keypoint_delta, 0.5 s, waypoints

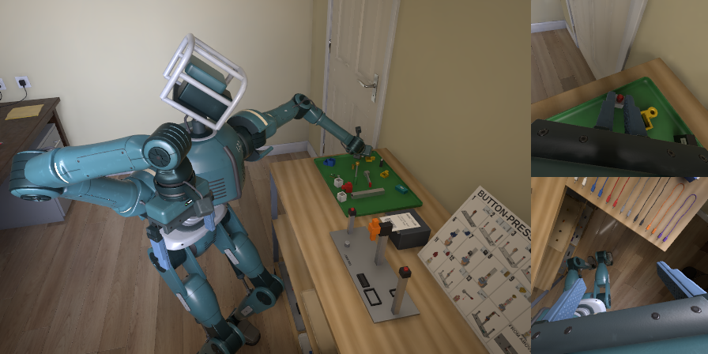R -166 480 501, 0 100 0, -57 0 -82, 110. L 435 888 1508, 37 61 70, 89 0 -47, 15. Base. Camera 916, -2 56 83, 100 4 0

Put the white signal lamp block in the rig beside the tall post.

L485381510487499508513499494 B500500500
